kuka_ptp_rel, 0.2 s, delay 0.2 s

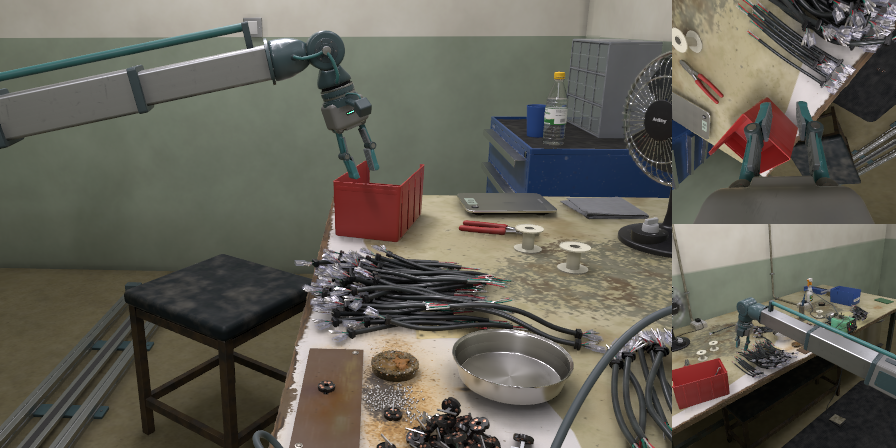R joints -11 101 228 209 -2 -83 71, 986 169 186, 31 3 -95, -83 -48 -29, 32. Torso joints 503. Base. Camera 1023 -1036 448, -7 95 -30, 100 7 0

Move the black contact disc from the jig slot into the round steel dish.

PTP_REL {A1 3.01, A2 -0.31, A3 -3.2, A4 -3.0, A5 0.55, A6 0.18, A7 -7.44}
